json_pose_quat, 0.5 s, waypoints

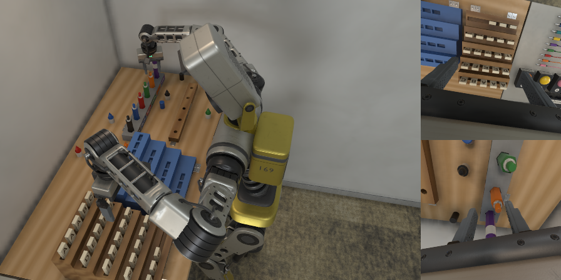R 541 -463 140, 5 -10 -99, 89 47 0, 50. L 290 342 361, 0 0 -100, 0 100 0, 110. Base. Camera -73 776 1159, 17 -65 -74, -97 -26 0
{"right": {"position": [0.541, -0.463, 0.140], "rotation": [0.050, 0.516, 0.855, -0.030], "gripper": 0.050}, "left": {"position": [0.290, 0.342, 0.361], "rotation": [0.000, 0.000, 1.000, 0.000], "gripper": 0.110}, "base": [0.000, 0.000, 0.000]}

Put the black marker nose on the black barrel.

{"right": {"position": [0.470, -0.440, 0.073], "rotation": [0.001, 0.393, 0.920, 0.000]}}
